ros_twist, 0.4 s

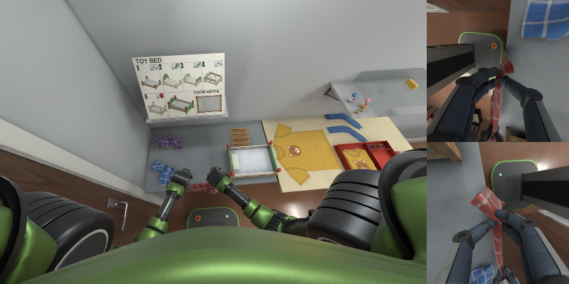R 315 -28 90, -22 0 -98, -98 0 22, 0, tips 0 -8 146, 12 4 147, -12 4 148. L 315 143 89, -21 0 -98, 98 0 -21, 0, tips 0 8 146, 12 -7 148, -12 -5 148. Base. Camera 96 -3 1063, 47 -3 -88, -6 -100 0

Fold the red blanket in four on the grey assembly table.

right_twist: {linear: {x: 0.109, y: -0.001, z: -0.045}, angular: {x: 0.01, y: 0.07, z: 0.00}}
right_gripper: {position: 0.000}
right_thumb: {thumb_x: 0.000, thumb_y: 0.000, thumb_z: 0.000}
right_index: {index_x: 0.000, index_y: 0.000, index_z: 0.000}
right_middle: {middle_x: 0.000, middle_y: 0.000, middle_z: 0.000}
left_twist: {linear: {x: 0.108, y: 0.001, z: -0.046}, angular: {x: 0.00, y: 0.07, z: 0.00}}
left_gripper: {position: 0.000}
left_thumb: {thumb_x: 0.000, thumb_y: 0.000, thumb_z: 0.000}
left_index: {index_x: 0.000, index_y: 0.000, index_z: 0.000}
left_middle: {middle_x: 0.000, middle_y: 0.000, middle_z: 0.000}
cmd_vel: {linear: {x: 0.000, y: 0.000}, angular: {z: 0.000}}
